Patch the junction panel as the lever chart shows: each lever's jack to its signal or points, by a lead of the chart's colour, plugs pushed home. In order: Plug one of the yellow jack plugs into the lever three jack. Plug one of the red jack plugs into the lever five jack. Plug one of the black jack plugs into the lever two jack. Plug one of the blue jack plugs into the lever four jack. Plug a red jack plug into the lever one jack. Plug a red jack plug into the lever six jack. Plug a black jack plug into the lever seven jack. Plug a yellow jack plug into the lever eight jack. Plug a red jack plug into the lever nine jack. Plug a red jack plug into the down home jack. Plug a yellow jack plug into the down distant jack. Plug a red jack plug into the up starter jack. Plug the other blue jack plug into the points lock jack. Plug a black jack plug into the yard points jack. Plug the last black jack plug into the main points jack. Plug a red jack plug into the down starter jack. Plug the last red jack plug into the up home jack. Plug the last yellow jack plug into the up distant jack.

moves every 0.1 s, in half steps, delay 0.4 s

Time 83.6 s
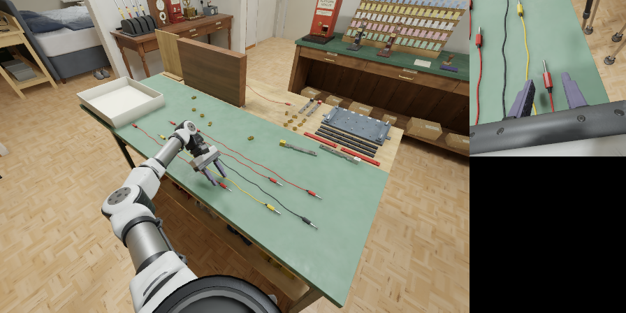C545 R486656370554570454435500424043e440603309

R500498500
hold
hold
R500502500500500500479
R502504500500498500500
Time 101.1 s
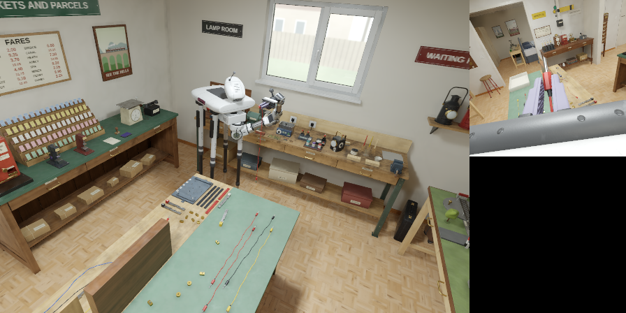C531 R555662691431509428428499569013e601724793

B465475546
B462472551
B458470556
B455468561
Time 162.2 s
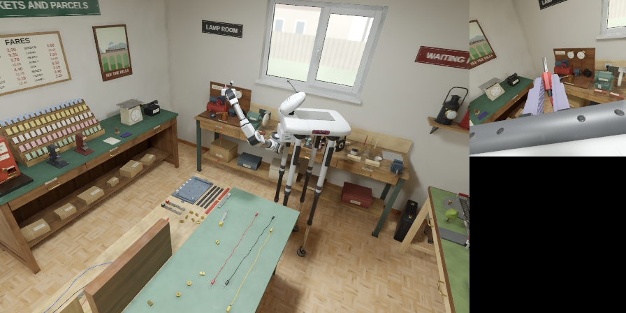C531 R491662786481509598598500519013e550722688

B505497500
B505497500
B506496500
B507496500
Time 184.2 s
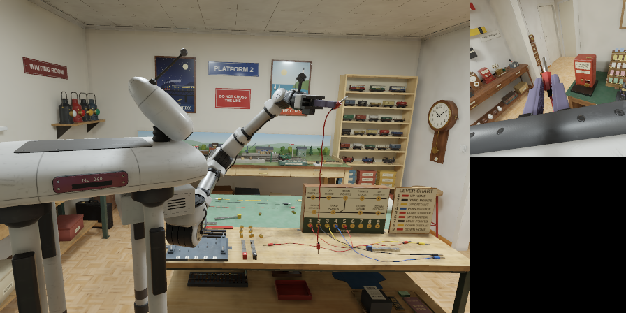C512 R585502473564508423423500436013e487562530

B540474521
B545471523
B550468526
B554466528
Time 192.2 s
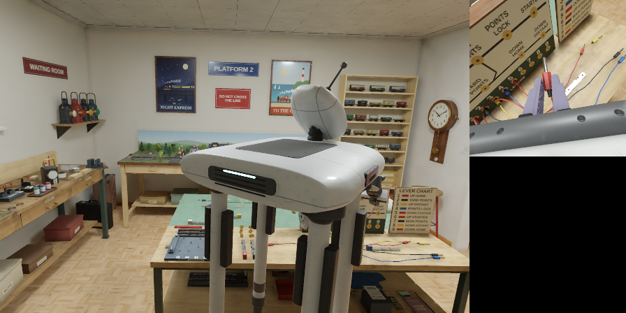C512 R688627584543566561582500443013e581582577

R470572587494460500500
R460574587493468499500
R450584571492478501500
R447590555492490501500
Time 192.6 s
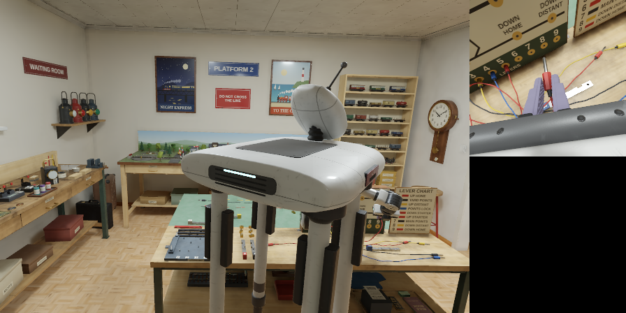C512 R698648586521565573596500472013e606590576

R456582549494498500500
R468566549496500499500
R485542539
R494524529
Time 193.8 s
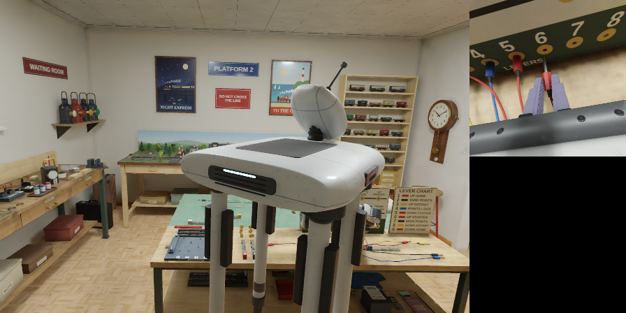C512 R682681617498571570600500503013e599609579

hold
hold
hold
R502502507
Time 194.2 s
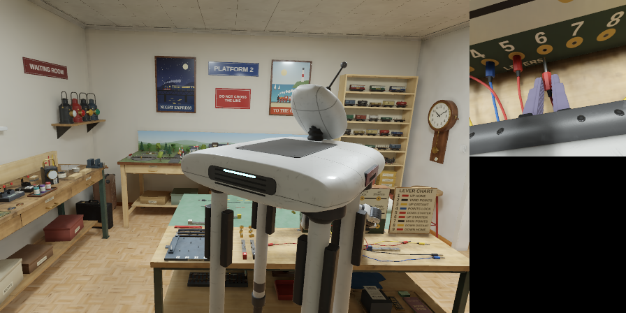C512 R682681617498571570600500503013e599609579

R505502515
R506502518
R501500517
R498500514
R500500513
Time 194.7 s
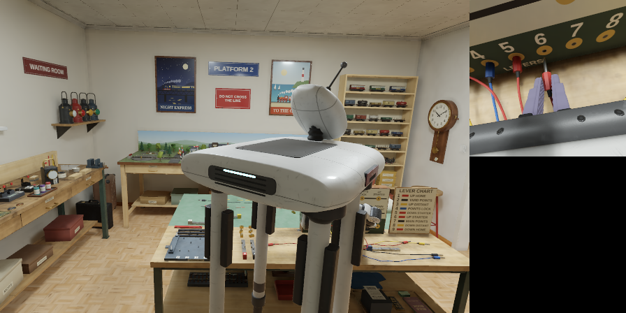C512 R683681618498571570600500503013e599609579

hold
hold
R500500500
hold
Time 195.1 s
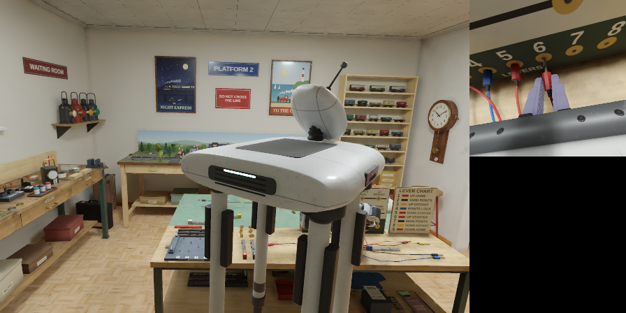C512 R683681621498571570600500503013e600609579

R500500503
R501500508
R500502516
R499502523
R499502528
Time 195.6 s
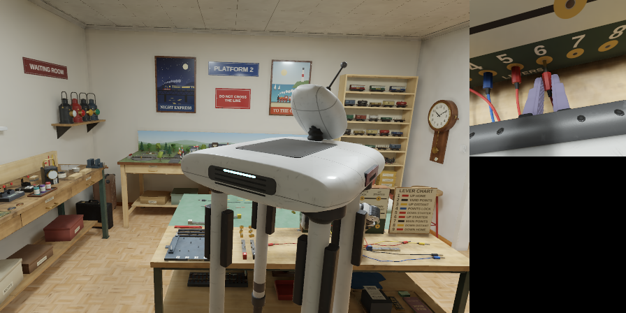C512 R683681622498571571600500503013e600609579

R498502530
R500500531
R498502533
R499502526
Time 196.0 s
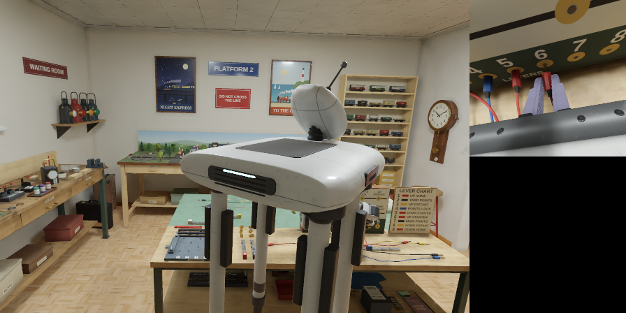C512 R683681624498571570600500503013e600609579

hold
hold
R499502510
R499500502
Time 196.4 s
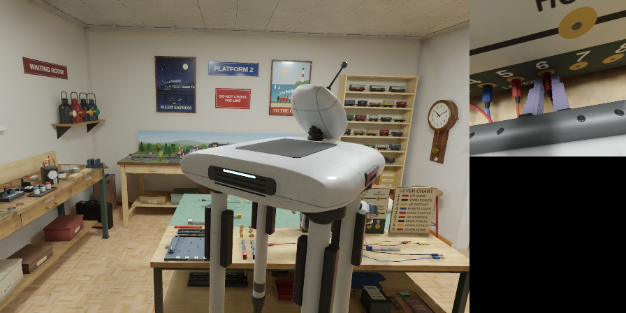C512 R683681628498572570600500503013e600610579

R498500499
hold
R499500502
hold
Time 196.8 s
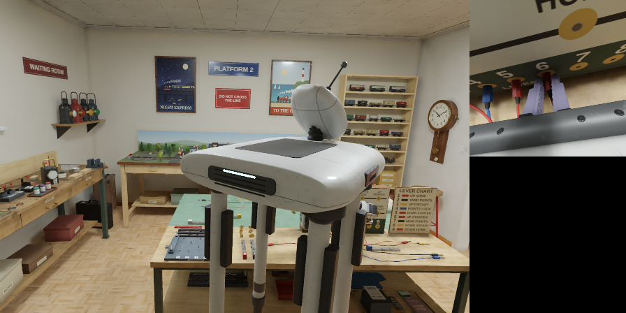C512 R683681628498572570600500503013e600610579

R499500502502500501512
hold
hold
hold
hold
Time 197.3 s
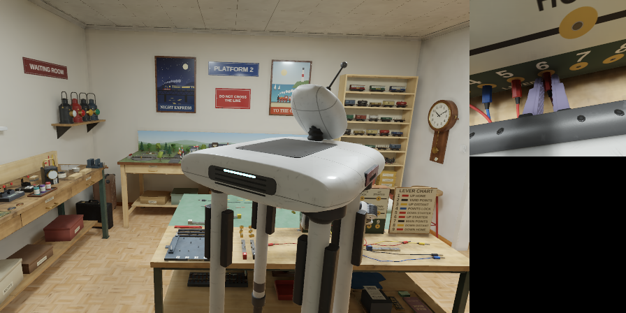C512 R683681628499571570600500502013e600610579

hold
R500498497
R500486487
R502468473
R500442450e493458502
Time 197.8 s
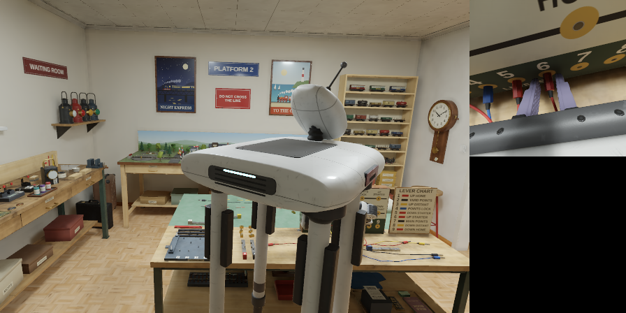C512 R683681628498571571600500502025e600610579

R499420431497506500500
R494412424497524500500
R489418427494542500500
R485434440492554501500
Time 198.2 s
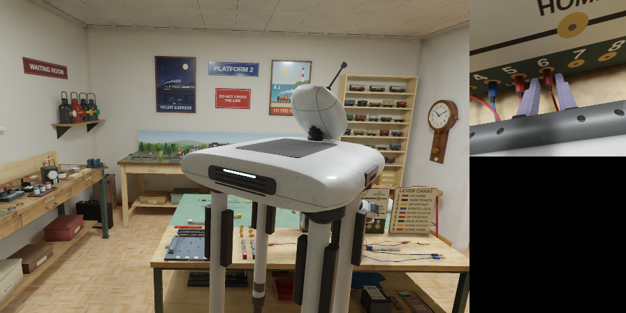C512 R683678625498571571600500502025e599608579

R485446450492560503500
R484454454490562505500
R484456454490562505500
R484456454493560505500e418464482
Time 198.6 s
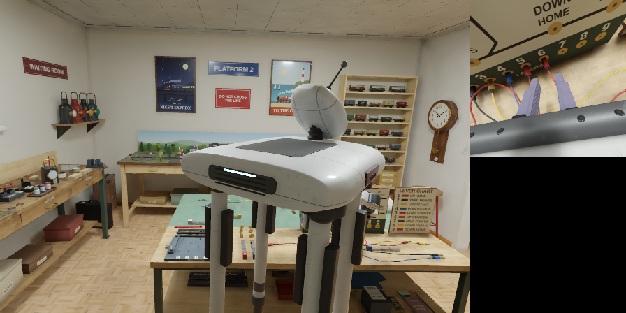C512 R682661610510572568599500486025e590595580

R484454454495560506500
R484454454493562508500
R484454454493562508500
R482454456495562506500
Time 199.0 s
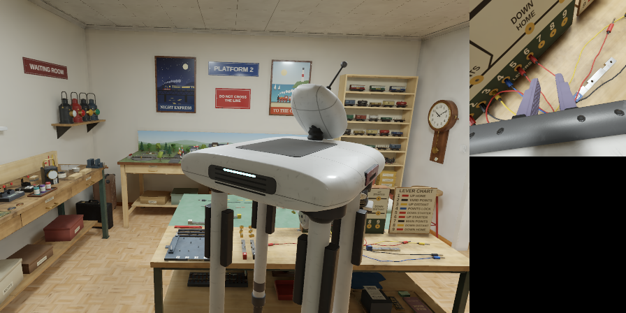C512 R678650598537578551581500441025e571587578

R482456453496562507500
R482456453498562509500
R484456454498562509500
R482456456498560509500
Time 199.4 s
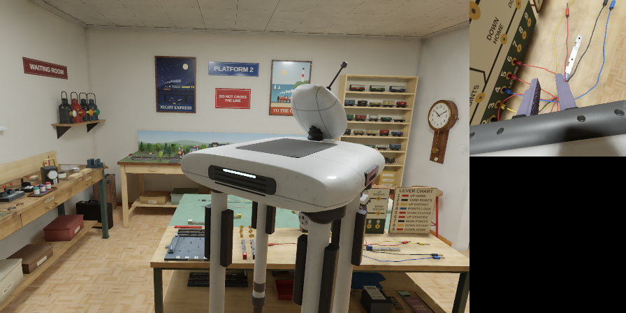C512 R675640589550582528548501412025e558581574

R481456455499562510500
R481454455501562508500
R482454453501562508500
R482456453502560510500
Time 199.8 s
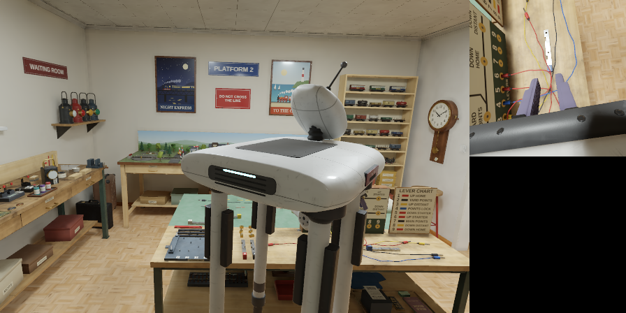C512 R672632580552585507511501401025e551582572

R482458456505560510500
R482458456506562508500
R481456455505562507500
R481456455505560507500
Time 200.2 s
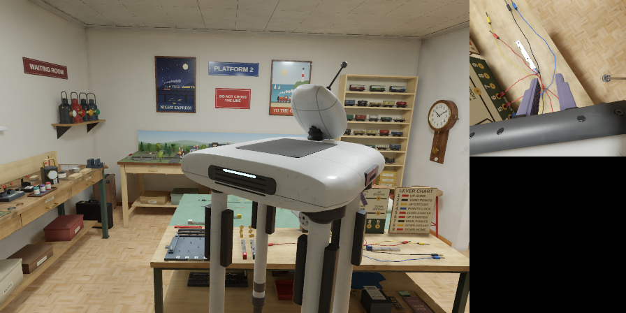C512 R667622569543588483462501407025e553585574

R481456455508558507500
R484460460508554507500
R486466464506546505500
R490476475503534503500
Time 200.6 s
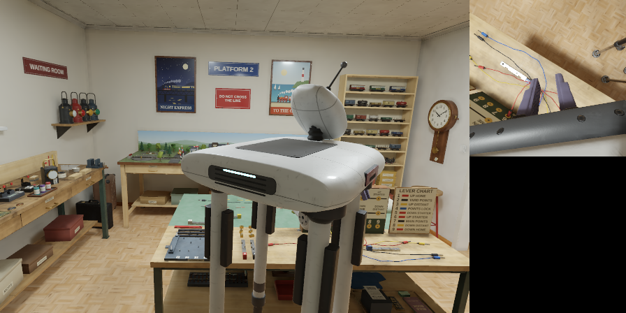C512 R663612559528591470426501433025e560585575

R495486485502520501500
R498494493502510501500
hold
R500500500500500500500
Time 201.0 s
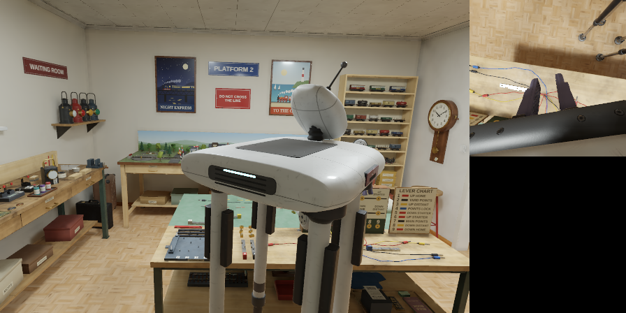C512 R660604551513594468407501464025e568582576

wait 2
B499501500
B496503499
B493506498
B489509497
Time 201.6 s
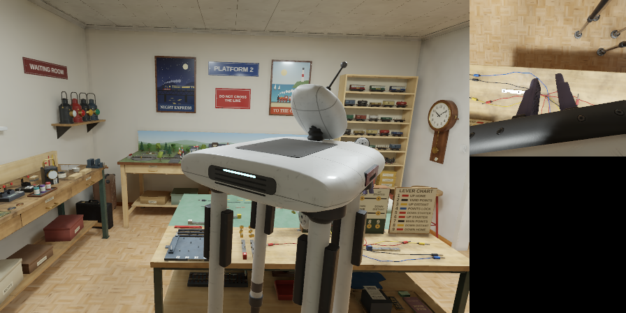C512 R660603550510594467404500470025e570581576

B486512497
B483515496
B480517495
B477519494
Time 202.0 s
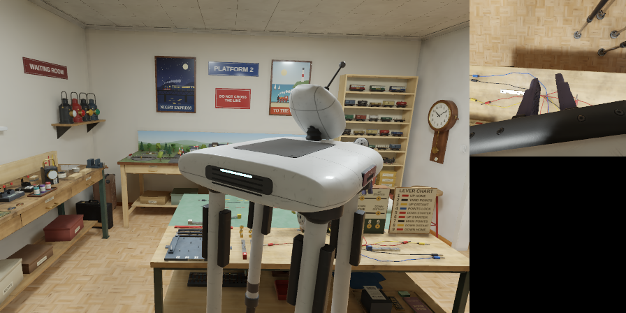C512 R658603549510594467404500471025e569581576

B474522494
B471524493
B468526492
B466529492
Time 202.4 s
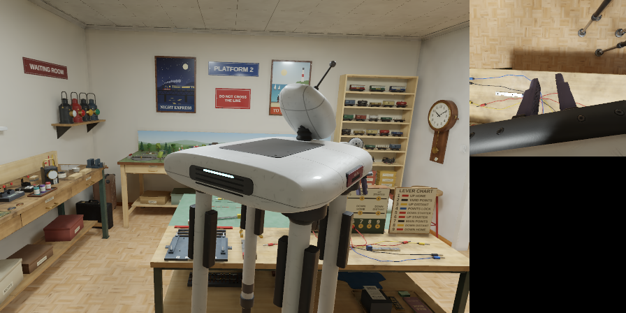C512 R649603545510594467404500472025e561581574

B464531491
B461533490
B459535490
B457537490
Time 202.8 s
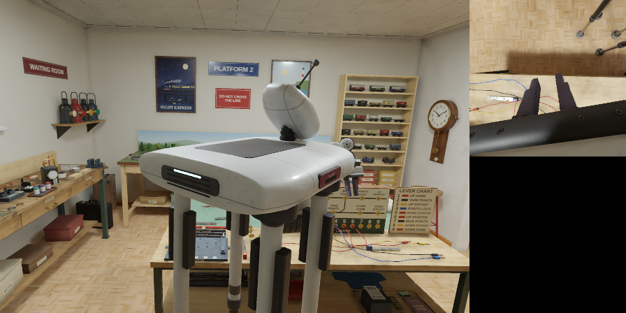C512 R636603539509594467403500474025e549581570

B455538489
B453540488
B451541488
B450543488
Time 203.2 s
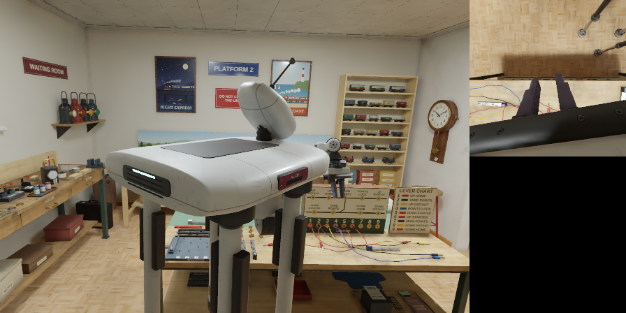C512 R619603533508594467403500476025e531581565

B448544487
B447545487
B446545487
B446546487
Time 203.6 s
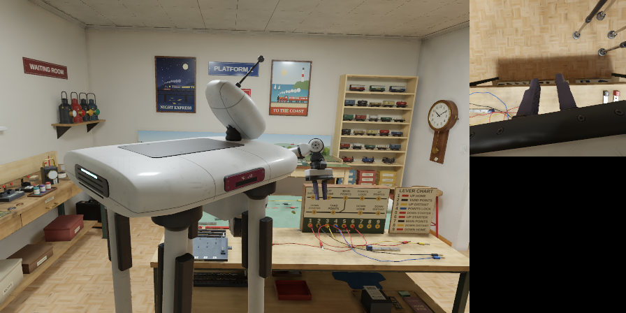C512 R594603524507594466402500480025e510581560

B445547486
B444548486
B444548486
B444548486
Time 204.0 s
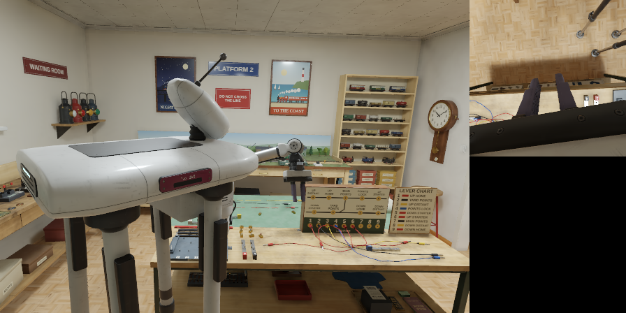C512 R571603517506594466401500483025e486581556

B444548486
B444548486
B444548486
B445547486
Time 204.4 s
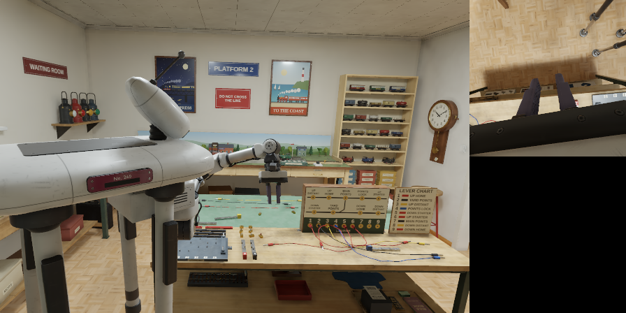C512 R540603509505594466401500488025e460581552

B446546487
B447545487
B448544487
B449543487
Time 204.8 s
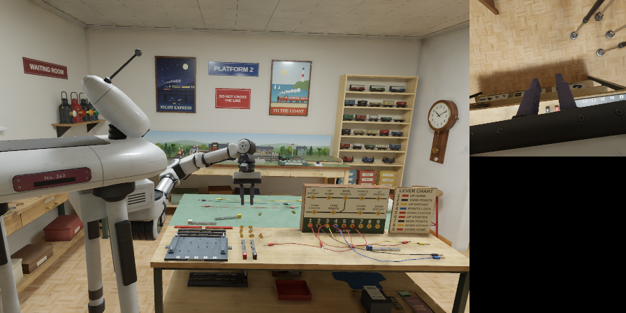C512 R513603503503594466400500492025e434581549

B450542488
B452541489
B454540489
B456538489
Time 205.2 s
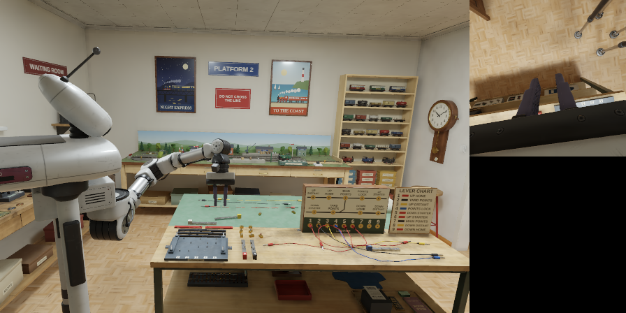C512 R486603498502594466400500496025e409581547

B458536489
B460534490
B462532491
B464530491
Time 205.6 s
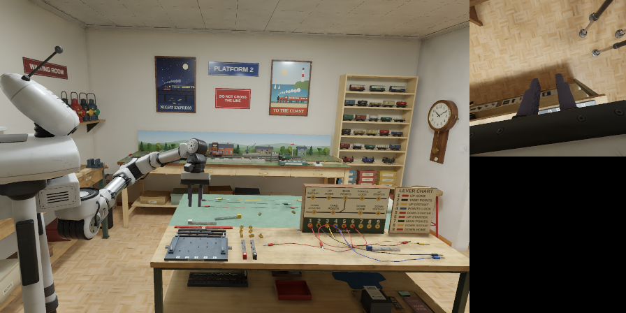C512 R462603495501594466400500499025e387581546

B467527492
B470525493
B473523493
B475521494
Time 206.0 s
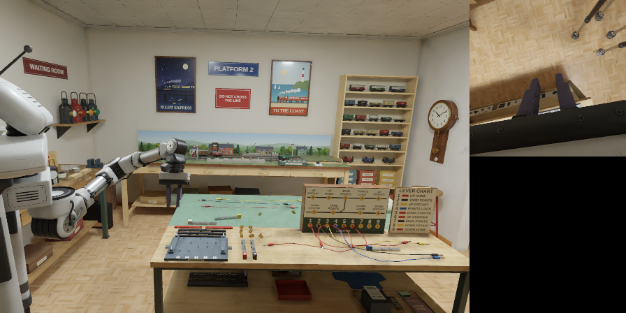C512 R442603493500594466400500502025e368581546

B478518495
B481516495
B484513496
B487511497
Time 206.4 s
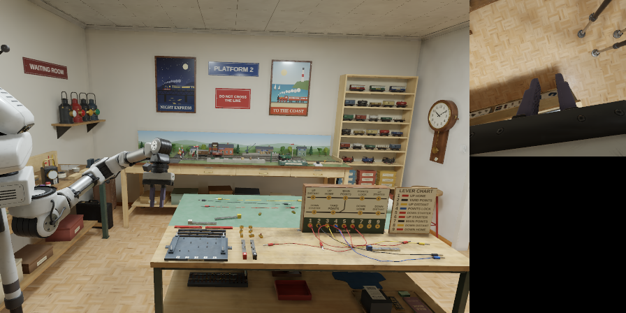C512 R427603491499594466400500504025e353581546

B491508498
B494505498
R502502501
B500501500
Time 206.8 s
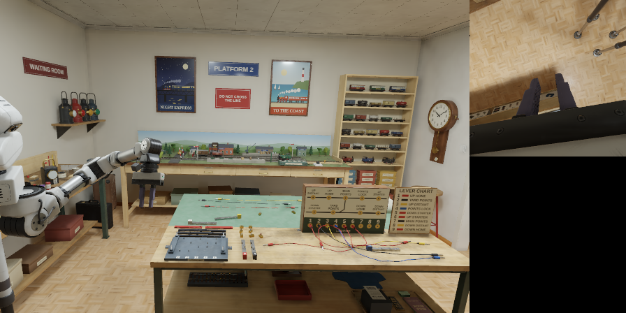C512 R418603490498594466400500506025e344581547

B502503500
B503505500
B505508500
B507510500
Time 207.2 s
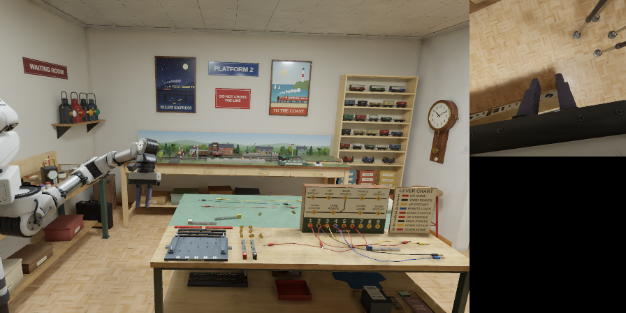C512 R416603490498594466400500506025e341581547

B509512500
B511514500
B512517500
B514520500
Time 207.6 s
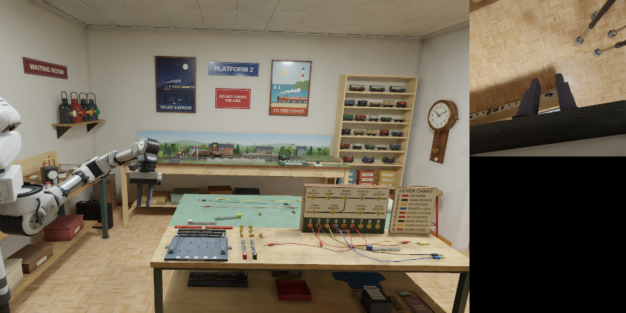C512 R416603493498594466400500506025e341581549

B516522500
B517523500
B518525500
B520527500
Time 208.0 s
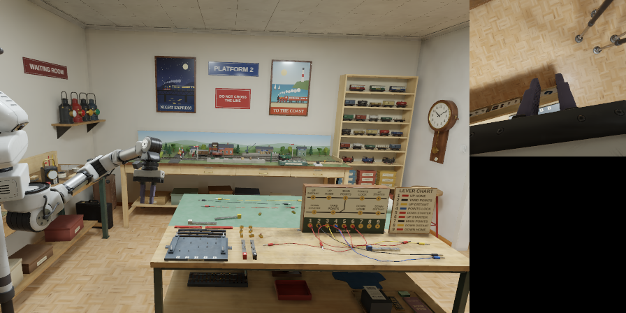C512 R416603500498594466400500506025e342581556

B522529500
B523531500
B524533500
B525535500
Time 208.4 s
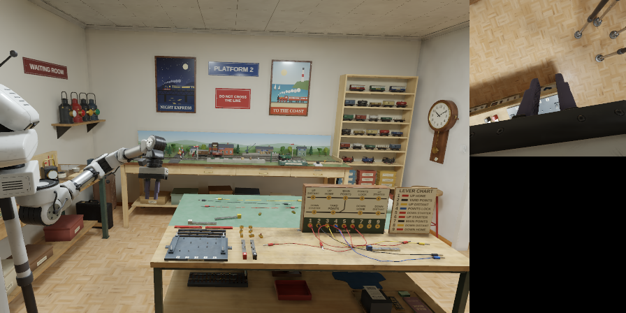C512 R417603514498594466400500506025e343581569

B527536500
B528538500
B529539500
B530541500
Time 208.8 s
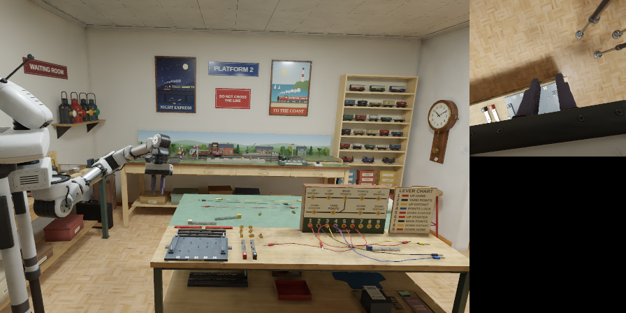C512 R419603530498594466400500506025e344581585

B530542500
B531543500
B532543500
B533544500
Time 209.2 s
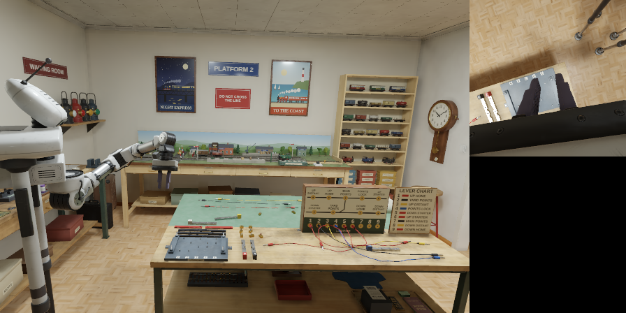C512 R420603548498594466400500506025e346581604

B534546500
B534547500
B534547500
B534547500
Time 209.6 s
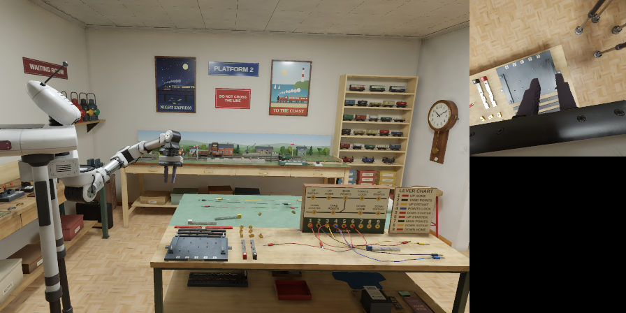C512 R422603573498594466400500506025e347581627

B535547500
B535547500
B535547500
B535547500
